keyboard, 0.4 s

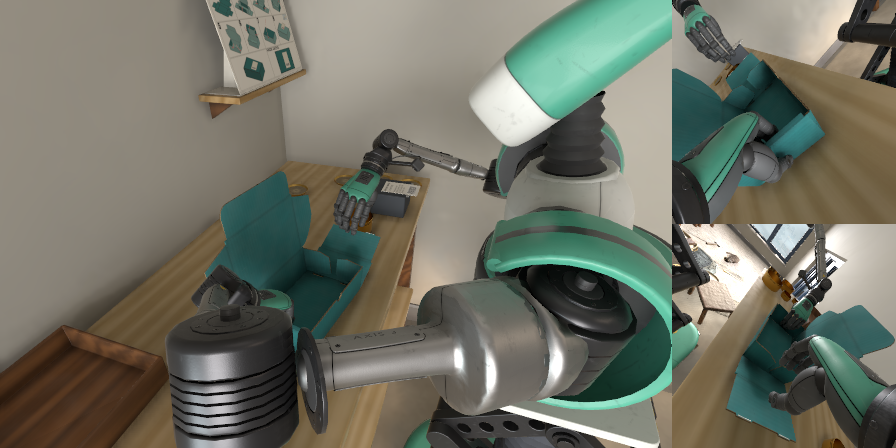R 46 502 809, -19 98 -11, -48 -18 -86, 44, tips 15 17 125, 21 76 125, 4 76 125, -13 77 122, -28 79 109. L -124 599 538, -1 100 0, -58 0 -82, 3, tips 15 -38 123, 18 -57 124, 3 -56 122, -13 -55 121, -27 -56 109. Base. Camera 628, -1 52 85, 100 1 0

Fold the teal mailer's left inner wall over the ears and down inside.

R> d34 f12 w66 k4 l3 L> x3 thumb -1 -1 -1 index 1 -6 3 middle 0 -2 0 little 0 -1 0
